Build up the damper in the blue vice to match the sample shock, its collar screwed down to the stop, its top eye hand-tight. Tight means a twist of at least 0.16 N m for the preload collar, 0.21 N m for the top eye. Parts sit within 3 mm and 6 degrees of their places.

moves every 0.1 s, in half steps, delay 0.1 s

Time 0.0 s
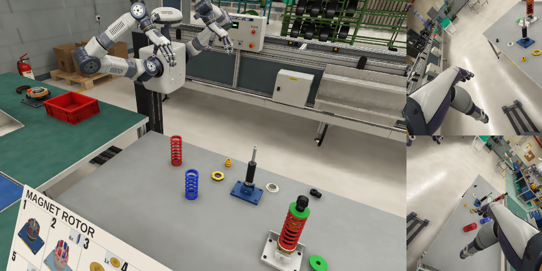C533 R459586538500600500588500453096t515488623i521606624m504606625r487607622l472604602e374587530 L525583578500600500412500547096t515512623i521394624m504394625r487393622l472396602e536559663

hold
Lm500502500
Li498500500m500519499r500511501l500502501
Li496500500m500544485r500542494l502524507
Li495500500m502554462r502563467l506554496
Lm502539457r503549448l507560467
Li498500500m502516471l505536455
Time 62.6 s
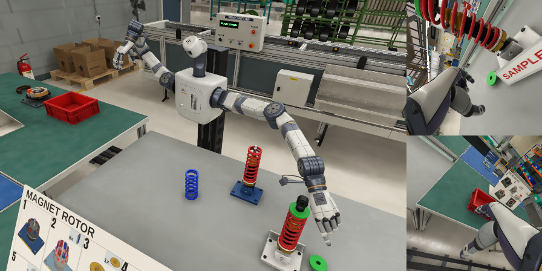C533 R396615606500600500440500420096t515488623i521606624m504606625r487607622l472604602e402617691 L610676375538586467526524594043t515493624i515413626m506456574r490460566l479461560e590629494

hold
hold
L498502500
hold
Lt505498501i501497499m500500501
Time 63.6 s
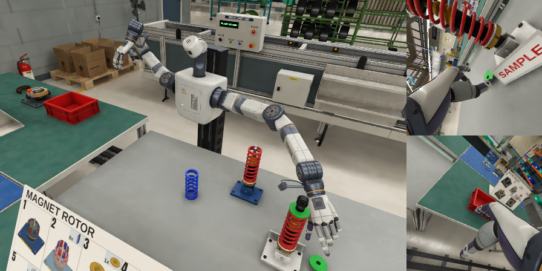C533 R396616606500600500440500420096t515488623i521606624m504606625r487607622l472604602e402617691 L610679374538586467526525593040t567455613i520375613m503423624r488448605l479459581e589631493

Lt483468478i503493493m501472483l488446488
Lt488489494i502498499m500494496r500488491l498481489
Lt496504508i502507507m500520512r500507505
Lt492511514i502518516m501578513r503549517l503523512
Lt484517516i501528520m501602474r506591492l512564505
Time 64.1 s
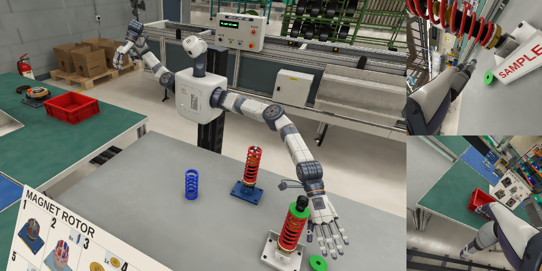C533 R396615606500600500440500420096t515488623i521606624m504606625r487607622l472604602e402617691 L610679374538586467526525593021t558401580i528362603m504368619r483369610l460385592e589631493

Lt478517511i501521513m501573440r506583452l517575473
Lt482512505r505542440l512549455
Lt490506502i500506503m500502478r501508464l507513462
Lt497503501m500500495l503500487
Lm500500498r500500497l501499495
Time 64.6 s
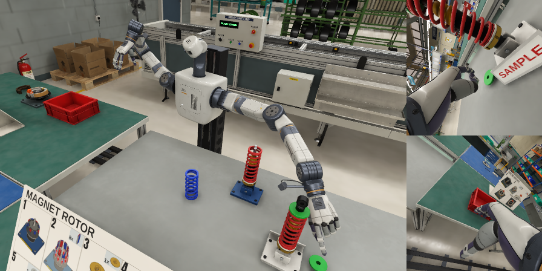C533 R396615606500600500440500420096t515488623i521606624m504606625r487607622l472604602e402617691 L610679374538586467526525593000t533420594i529388621m505460565r490463561l477463558e589631493

L500512500
L500534502t500501500
L500552502l500500499
L502560502l500500499
L502550502
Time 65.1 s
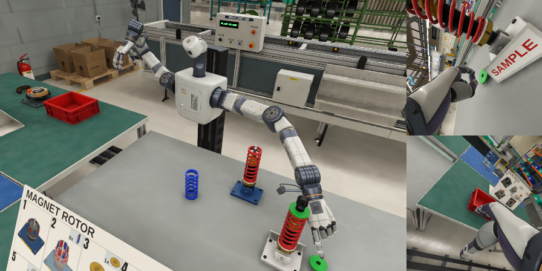C533 R396615606500600500440500420096t515488623i521606624m504606625r487607622l472604602e402617691 L610686374539586467526525593000t533422595i529390621m505460564r490462559l478463555e589633492

L500536502
L502520504
L505510510
L512502521
L517500532e532476527
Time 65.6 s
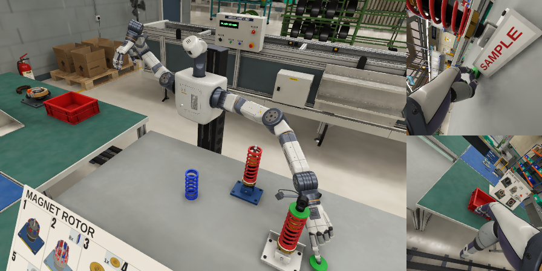C533 R396616606500600500440500420096t515488623i521606624m504606625r487607622l472604602e402617691 L611692376538586466526525593000t533422595i528389621m505460564r490462559l478463555e590636492

L521500540e537472535
L520500548e541468540
L514500551e533458539
L509502553i500501500e517446532
L507502553e500436522
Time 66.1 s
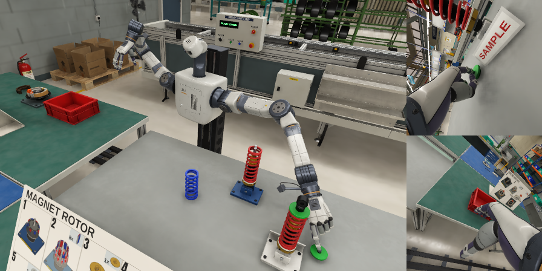C533 R396615606500600500440500420096t515488623i521606624m504606625r487607622l472604602e402617691 L615692386538586466526525593000t533422595i529389621m505460564r490462559l478463555e598629500

L507502555
L503502554502500500500e532474545
L497502554
L491500553
L490500549
